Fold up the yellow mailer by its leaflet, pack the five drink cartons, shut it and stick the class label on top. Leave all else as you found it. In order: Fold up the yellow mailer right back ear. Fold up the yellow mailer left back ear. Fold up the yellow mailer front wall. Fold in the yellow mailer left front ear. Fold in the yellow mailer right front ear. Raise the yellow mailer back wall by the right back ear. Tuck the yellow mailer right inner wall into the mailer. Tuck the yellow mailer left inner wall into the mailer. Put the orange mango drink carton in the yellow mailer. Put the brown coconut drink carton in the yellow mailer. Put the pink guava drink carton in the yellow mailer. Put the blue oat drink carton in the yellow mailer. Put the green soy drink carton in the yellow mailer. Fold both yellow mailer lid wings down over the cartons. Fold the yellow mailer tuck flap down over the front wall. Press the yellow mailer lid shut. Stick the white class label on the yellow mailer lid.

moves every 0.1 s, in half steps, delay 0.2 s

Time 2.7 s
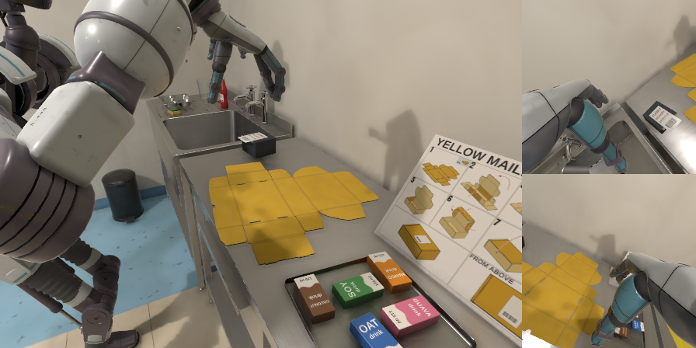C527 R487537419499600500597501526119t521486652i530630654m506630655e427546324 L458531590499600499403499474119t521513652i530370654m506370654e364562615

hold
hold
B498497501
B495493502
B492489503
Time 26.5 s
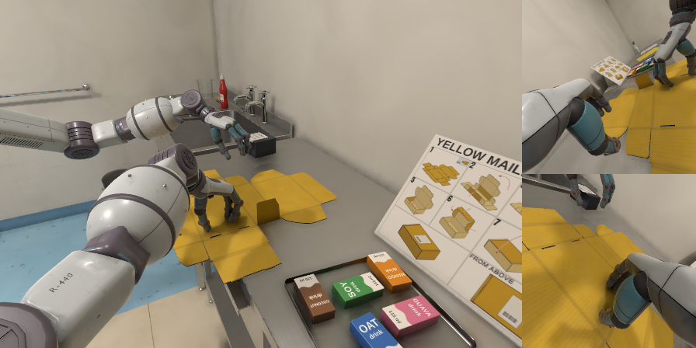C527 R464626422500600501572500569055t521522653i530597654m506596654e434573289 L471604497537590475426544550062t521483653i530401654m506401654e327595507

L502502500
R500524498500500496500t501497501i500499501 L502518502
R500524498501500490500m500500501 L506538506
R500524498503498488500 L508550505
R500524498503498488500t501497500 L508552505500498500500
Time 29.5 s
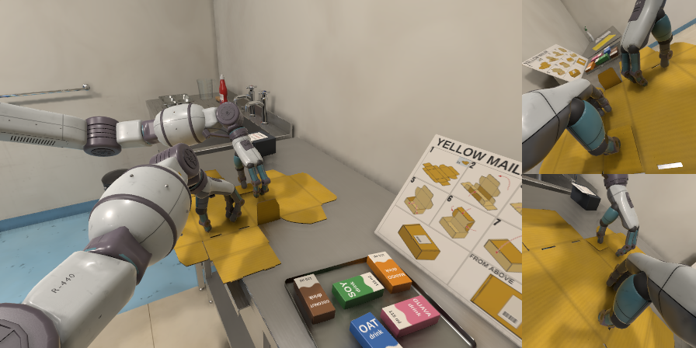C527 R465626423500600501571499570059t521519653i530600655m506597654e434574289 L486622463507599492440511579061t523483653i530401654m506401654e359585489

R502502500500500500500t500501500i500497499
Ri500497499 Lt499500500
hold
hold
Rt500498500i500501500m500501500 L495470518489490493500t499499500i500501500m500501500
Rt500495500i500505500m500505500 L491426537483480485500t499496499i500504500m500504500
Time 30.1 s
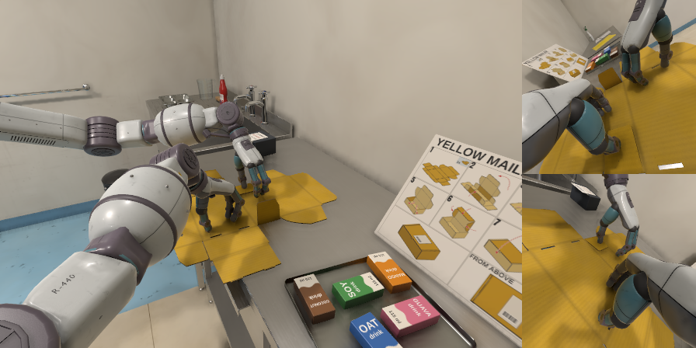C527 R465625423500600501571499570056t521520653i530596654m506597654e433574289 L486622463507599492440511579061t522483654i530401654m506401654e360585489

Rt500490500i500508501m500508501 L482400553483480485500t499495499i500505500m500505500
Rt500489500i500508501m500507501 L469408550489484491500t500495500i500505500m500505500
Rt500493500i500504500m500504500 L447440518500498500500t500496500i500505500m500504500
R498498498t500499500 L426476475511514509500i500504500m500504500e462494535
R483474493502500496500 L416506448515522515500t500501500i500499500m500499500e468498528
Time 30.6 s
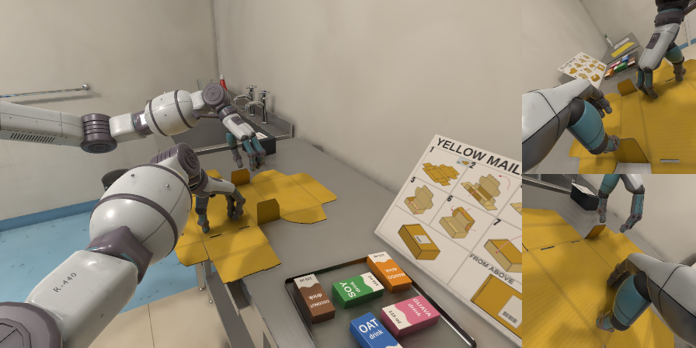C527 R465625423500600501571499570076t521509653i530605655m506605655e433574289 L479601473516598485432522570050t522477653i530407654m506407654e348585499

R461450485509502487500 L418524442515524517500t500494500i500504500m500502500
R426456469522506474500 L442560450515524515500t500500501i500501500m500501500
R397480457532510464500e452542415 L471588462515520513500t500498500m500501500
R389494456535510461500e442558420 L492592474511516509500t500490498i500507499m500504499
R395494461533508462500e439564432 L503578486506510506500t500499499i500500501m500501500
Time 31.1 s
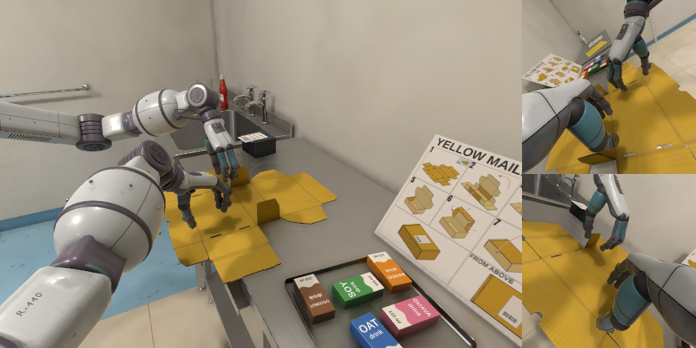C527 R451617418518597515572477565075t521510653i530605655m506605654e428577277 L462612461502600498446503584044t522475654i530410654m506409654e343588502

R426496473522506474500e453548457 L504566496504506504500t500502500i500499500
R465498490511502489500e479522481 L500552500
L500532502i500498500
L498532502
Li500497501
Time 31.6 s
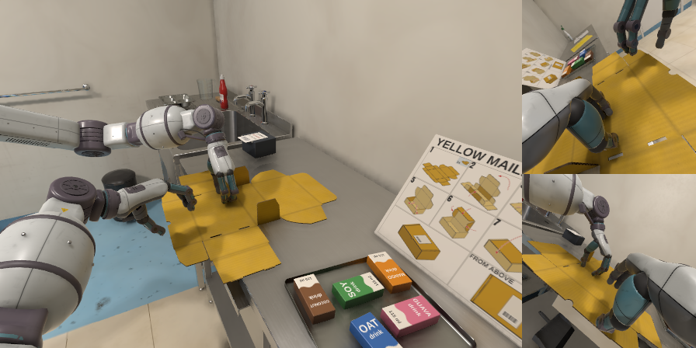C527 R436615412537588530568452556075t521510653i530605655m506605654e419586267 L462624458501600500450500587042t521474653i530412654m506411654e345591498

hold
Li500496502
Lt500500501
Li500495502m500499501
R506502504
Li501494501
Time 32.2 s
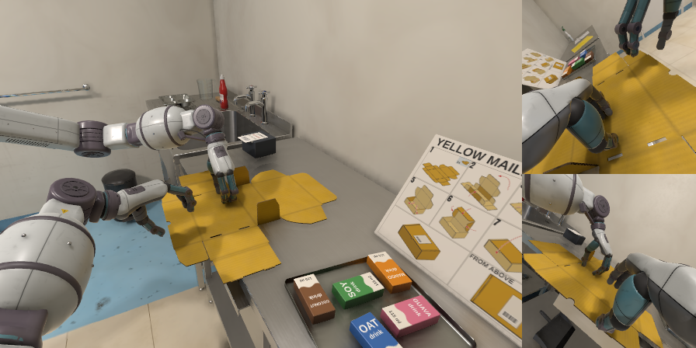C527 R436615412536588530568453556075t521510653i530605655m506605654e419586267 L462624458500600500450500587042t521474653i529413654m506410654e345591498

Li501494502
L500532502t501501500i501493502
Lt501502500
R504510502 Lm499500500
R502538500 Li500492501
R506562502 Lt500502500i500491501
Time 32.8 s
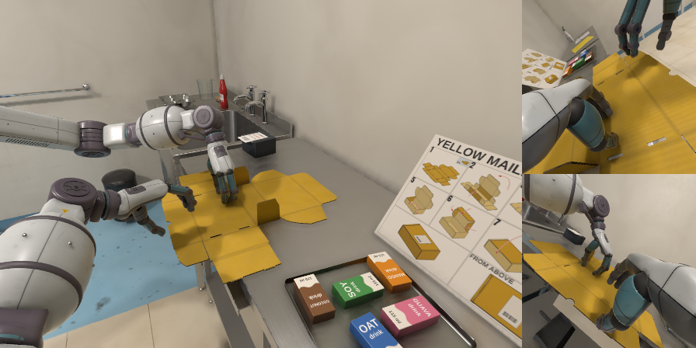C527 R437615413536588530568453556075t521510653i530605655m506605654e419587267 L462624458501600500450501587042t521473653i530412655m506410655e345591498

R521560509e490520505 Lm500500499
R535538514e501506510
R539498517e511492513 Li501490502
R535464516e517480513
R531440514e523470512 Li501490502m500500501
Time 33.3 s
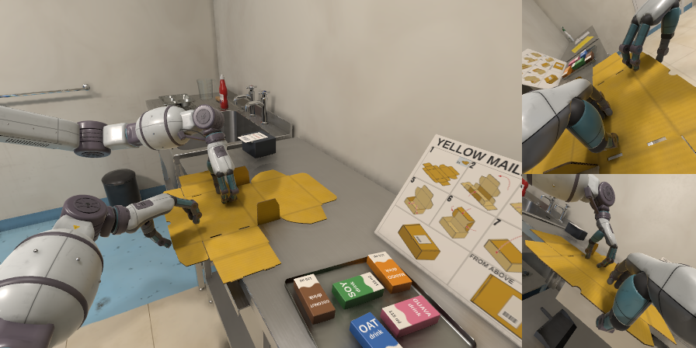C527 R441627414536588530568453556075t522510653i530605655m506605654e418590268 L462624458500600500451500587042t521473653i530412654m505410654e345591498

R535434514t500508500e525466514 Li501490502
R543440519498502500500t500511500e525468520 L498532500504500504500i501489502
R554452524t500513500e526470526 Lt500503501
R566468529496500504500t499512500
R570486533494500506500t500512501 Lt500501501m501500500
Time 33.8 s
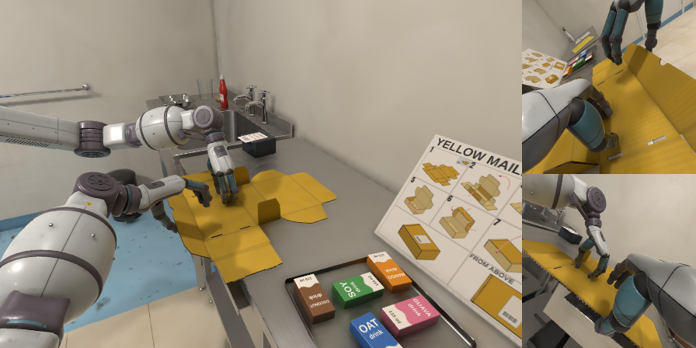C527 R449611418536588529568453556080t521505653i530605655m506605654e424582273 L462624459500600500450501587043t521474653i530411655m505410655e344591498

R572504533495500508500 Lt500501500
R568524533495500508500t500509501e518490535
R564540528493500511500
R550546525493500509500 Li502489502
R531530514496500504500 Li502489501
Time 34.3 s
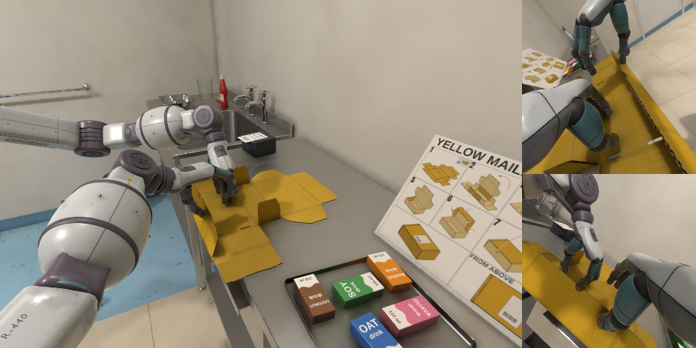C527 R465611425530592524571462558073t521512654i530605655m506605654e429578282 L462624459500600500450500587044t521474653i529411655m506410655e344591498

Rt501508500
hold
Lt501500500
L502532498m499500500
Rt501510499
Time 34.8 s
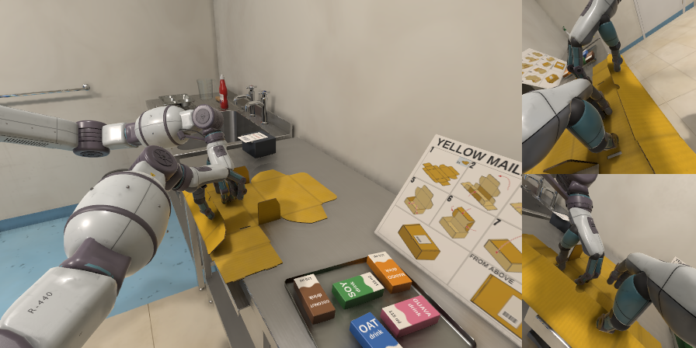C527 R469614427525595520573468560076t521509653i530605655m506605654e431577285 L462624459501600500450500586045t521475653i530409654m506410655e344591498

R508518497500500500500
R493504484487500515500 Lt501499500i502491502
R480494475476498530500t501509500
R476498476468494536500t500504500e525448520
R479510479465492539500t499501500e524454532 Li501491502
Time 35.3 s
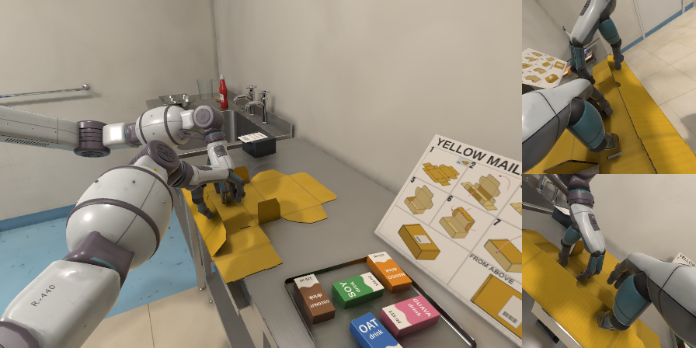C527 R466614424514599511576483562067t523517653i530605655m506605654e433573286 L462624459500600500450501587045t522475653i531410655m505410655e344591498

R483520483465490541500t499498500e521466543
R487524487467490538500t498496501 Lt500498500i501491501
R491534489474492530500t498496501 Li500491501
R496540494483496519500t498496501 Lt499499500
R500544496493498509500t499497500
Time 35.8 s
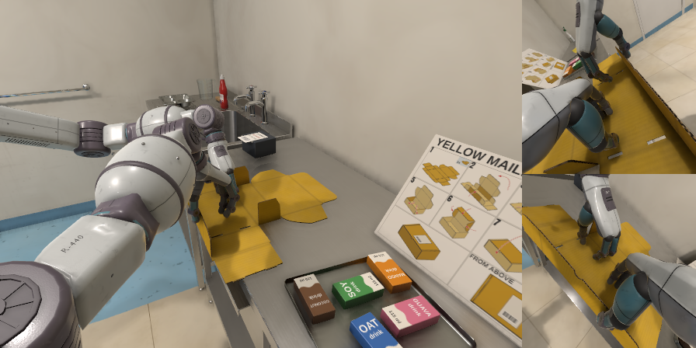C527 R459618418482597482570526567071t522514653i530605655m506605654e438566296 L462624459500600499450501587044t522474653i530410655m505410655e344591498

R502538500
R504526498i500501500
Rt500500499i500503500
R502524498
Ri500505501
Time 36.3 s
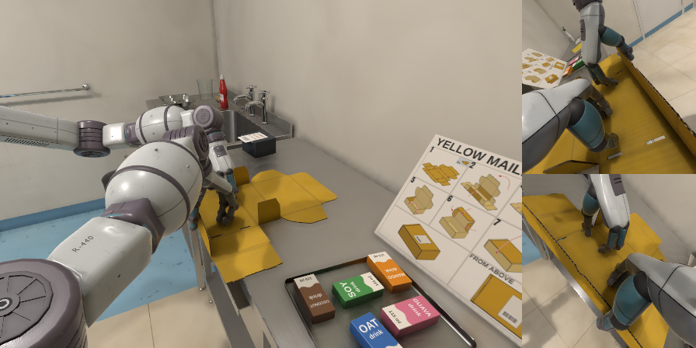C527 R459623418480596480569528567073t521511653i530602654m506605654e437568297 L462624459500600499450501587044t521474653i530410655m505410655e344591498

Rm500501501 L498518500502498502500
Rt500500501i500507501m500502501 L490474507498492500500
L479428511494484494500t501500500
Ri500510501 L457404523491470489500i500503500
Ri500511500 L434422527489456487500i500507499
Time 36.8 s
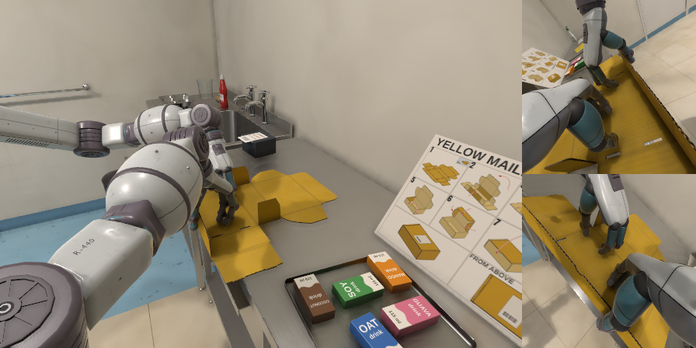C527 R459623418480596481569528567072t521509653i530600655m506604654e437568297 L459614460504600496443505582047t521473653i530402656m505410655e340591502

Ri500512500m500504500 L418448532487446485500i499508499
Rt500501500i500512500 L412464532485444483500t500501500e351514554
Ri500512500 L412472530485442485500
Ri500513500 L413482524487440487500
Rt501501500i500514500 L419512516493440490500
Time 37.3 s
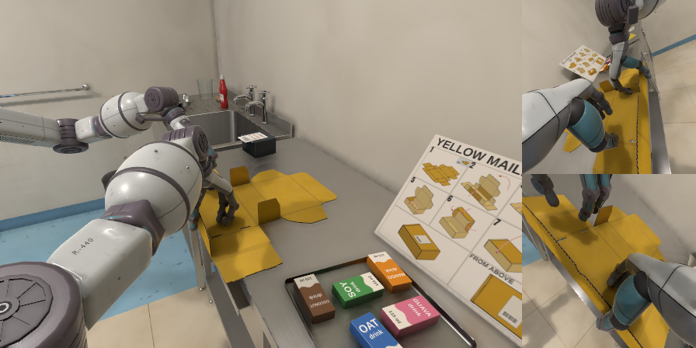C527 R459623418480596481569528567073t521510654i530602655m506606654e437568297 L437601468520598492412522542044t521474653i529410655m505410655e306593516

Rm499502501 L432546509496446494500
Ri500515499 L462584501498464498500
L488598499500482500500
Ri500515499 L500566500
Rm500500501 L504524500
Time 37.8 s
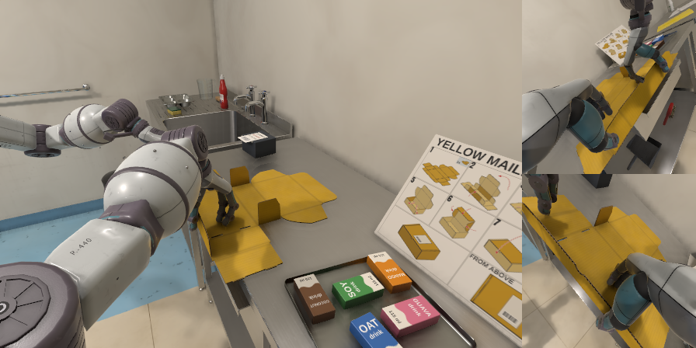C527 R459623418480596481568527567074t522510654i529602655m506606654e437568297 L424616469526596497404526509044t521474653i529410655m505410655e283601514

Rt500501499i500517499m500501501
Rt499501499
Ri501518499
hold
Ri501518498 L504506504
Ri501519498
L504506504
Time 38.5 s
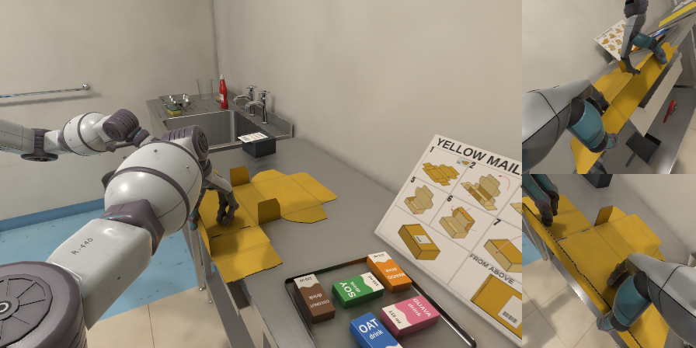C527 R459623418480596481568528567073t521511653i530603655m506606655e437568297 L425617469526596498404526509044t521474653i529410655m505410655e282602514

Rt500500501m500500501
hold
Ri500517499
L521506513500504500500
Rm499500500 L544508525500510500500
L562508526500520502500
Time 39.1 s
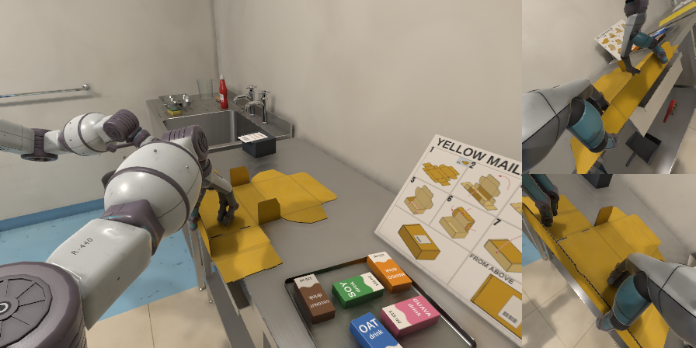C527 R459622418480596481569527568076t521510653i530607654m506606655e437568297 L426617470526596498404526510044t521474653i529410655m505410655e283602514

Ri500515499 L569506517500528502500
Rt499501500m500499500 L570502501498536500500
Ri500514499 L565502483498542500500t500499500
L556498468500546500500
L547494455500548500500t499498500
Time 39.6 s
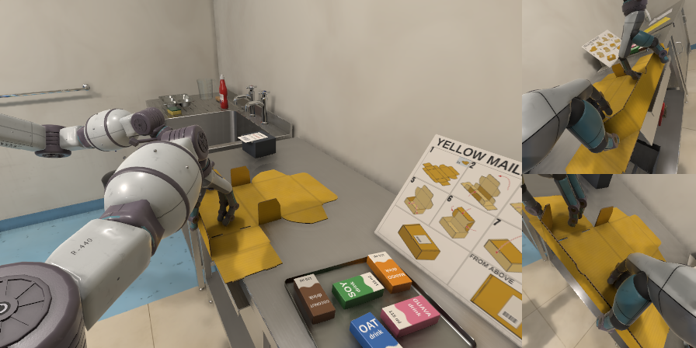C527 R459622418480596481569527568075t521511654i530607654m505605655e437568297 L442618471524597490411526537045t522475653i529410655m505410655e300598514

L532490446500550500500
Rt500500499i500514499 L520488440498552500500t500497500
L506490439498550502500
Ri501513499 L494492440500548502500
L480496443500544502500t501497500
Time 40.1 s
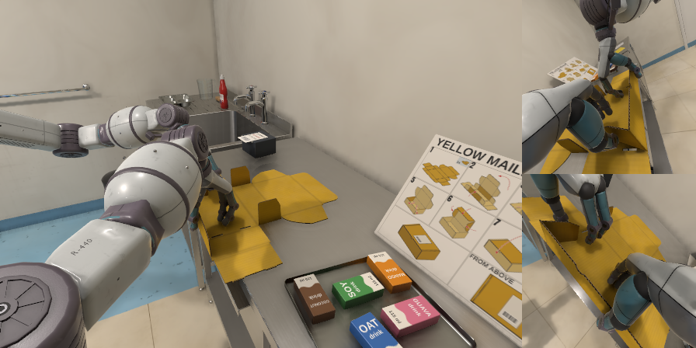C527 R459622418480596481569527568075t521511653i530606654m505605655e437568297 L448614456518596480437526573044t521475654i529410655m505410655e319597510

L472500446498536502500
Rt500500501 L477502463498522502500t501498499
L491504485500510502500
Ri500513500
Ri500512500 L504504502
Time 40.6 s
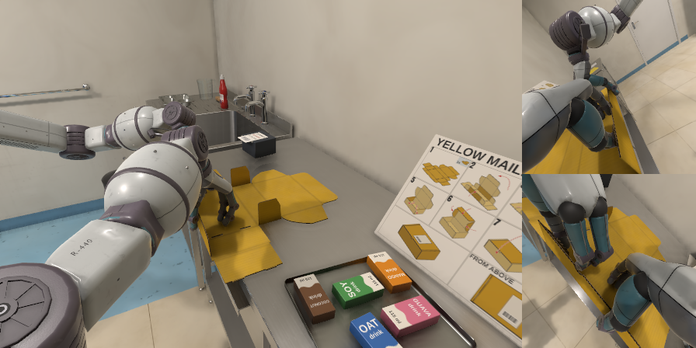C527 R459622418480596482569527567077t522509653i530607654m505605655e437568296 L442613445512597477460526588042t520473653i529410655m505410655e324597507

Rt500501500i500511500 Lt502500500
Rt500504500i500501500m501498499 Li501500499
Rt500510500i500495500m501497499 L504502504
Rt500515499i500491499m500495499 L520486527500486502500t503505501i501495500m500496500
Rt500512500i500493500m500497500 L542464559500466502500t503510501i501491500m500493500
Ri500493500m500496500 L541446569502452504500t502514500i500489500m500490500
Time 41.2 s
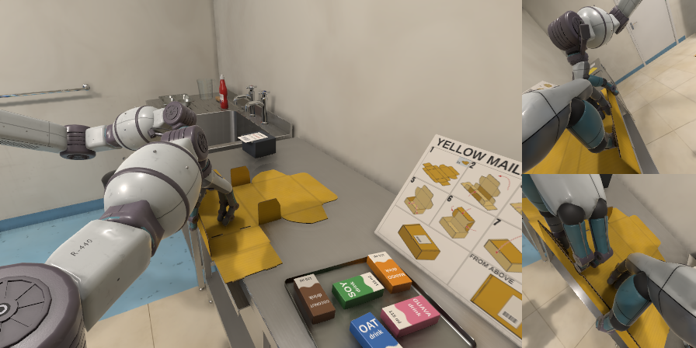C527 R459623419480596482569527568072t521511653i530604655m506603654e437568297 L443613445512597477459526587043t521473653i530410654m505410655e325596507

Rt500503500m500496500 L524440552505446508500t500514500i499490500m500489500
Rt500501500m500497500 L504452524509444515500t499508500i499493501m501491500
Rt500501500i500496500m500499500 L490474501512446523500i500496500
Rt500499500i500498500 L481490489512446529500t499500500m500498500
L481492487512448531500
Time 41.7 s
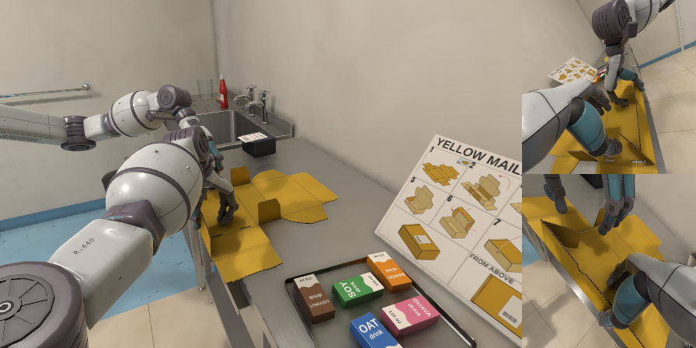C527 R459623419480596482569527567061t522518653i530601654m506597654e437568297 L448600458510599487422516561074t522490653i530395655m506396655e323587513

Rm500501500 L481492489514448531500
Rt499500500i500499501 L483492489514448533500
L481496489512448533500e549468491
L483500489512450533500
L489536493512462525500
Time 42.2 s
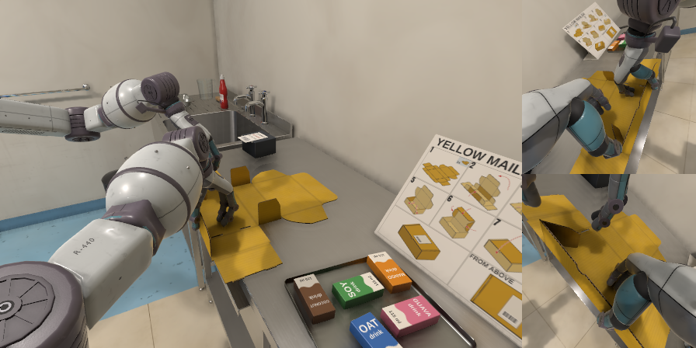C527 R459623419480596481569527567064t522515653i530601654m506598654e437568297 L441598455484599497403485516074t522489653i530395654m506395655e332580513

L498584498507480516500
L508608505503492508500
L521600513
Rt500501500 L519584509
L510560503e490516497
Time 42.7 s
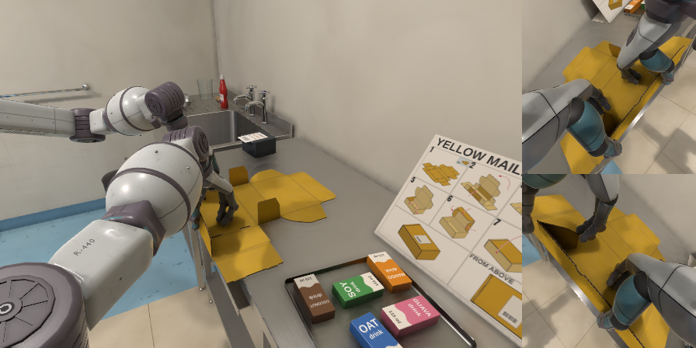C527 R459623419480596481569527567065t521514653i530600654m506598654e437568297 L440614455469595497405469491074t522489653i530395654m505394655e335585508

L504536500
Lt499495500
Rt500497500i499504500m500507500 Lt499494500i500497501
Lt499493500
R500520496t500501500i500499500m500499500 L500526502500502506500i500496501m501498500
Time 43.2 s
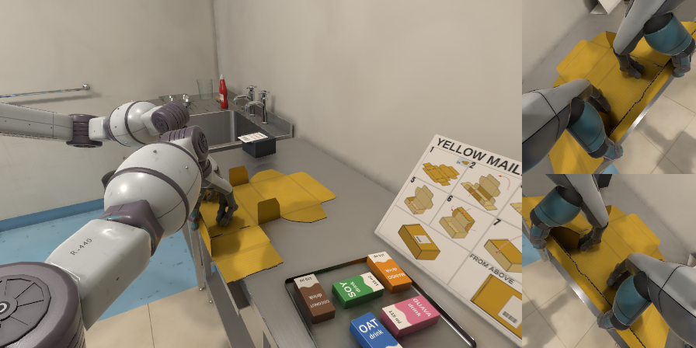C527 R459623418480596481569527567065t521514653i530601654m506598654e437568297 L442622455472596497405471491077t522493653i530397654m505396654e333587508

R500486494t500502500i500500501m500497500 Lt499492501i500495501m501498500
R500438494492498505500t500499500i500502501m500500501e513460507 Li501494501m501498500
R498394498t500495500i500506500m500506500e517440507 Lt499492501m500498500
R492380499t500494500i500506500m500507500e514440505 Lt499490501i501492500
R492416499 Li501492500m499500500
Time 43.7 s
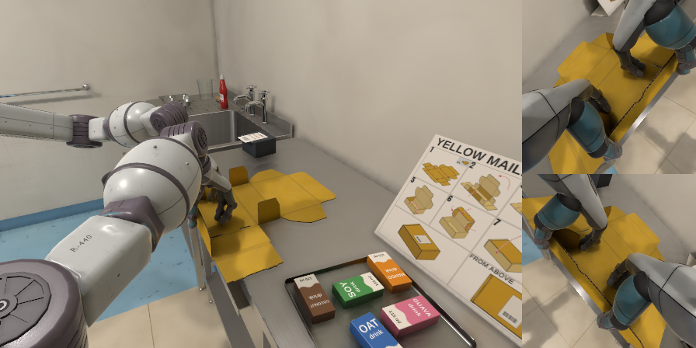C527 R458614417479595479568530567069t521513653i530603655m506602655e439562297 L442622455473596497404473491076t521493653i529398655m506394654e333587509

R500466500 Lt499490500i501492500
Lm500501500
Li501492500
hold
Li501491500
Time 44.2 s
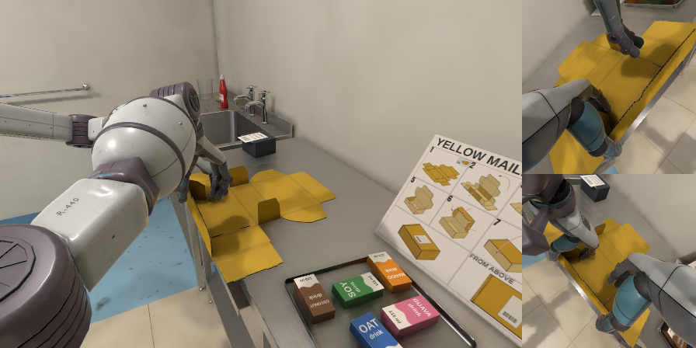C527 R456600417479595478568531567079t521508653i530608655m506608654e440557298 L442621455473596497404473491074t522490653i529397655m506394654e333587509

hold
R508506501 Li501491500
Li501490500
hold
Li502489500
hold
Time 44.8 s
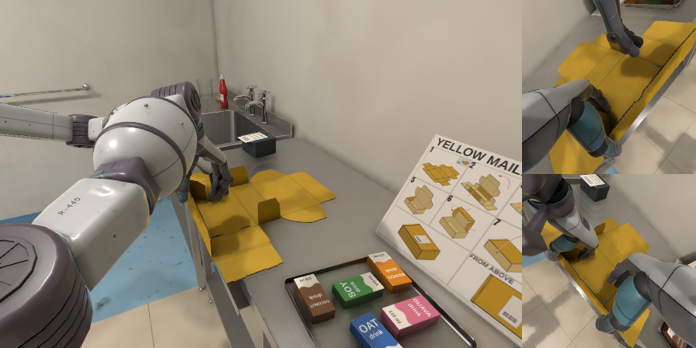C527 R456599416479595478568531567079t521508653i530608655m506608654e440557298 L441621455473596497404473491074t522489653i530396655m506394654e333587509

R506506494504498496500t500504500i500498500m500498500
R506508468519492485500t500508500i500495500m500494500 Lt498493501
R504508440532488474500t500511500i500491500m500491500 Li501488500
R503508424538486469500t500511500i500490500m500489500
R503516428538486469500t500510500i500489500m500489500 Li501488499
R506542441536486471500t500499500i500499500m500500501e427522367
